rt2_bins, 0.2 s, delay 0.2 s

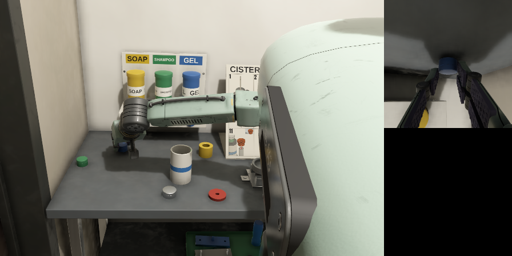R 759 548 36, 63 39 -66, -53 85 0, 31. Camera -146 216 518, 90 11 -41, 14 -99 4

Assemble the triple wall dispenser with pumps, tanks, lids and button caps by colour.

0 112 117 136 116 121 140 216
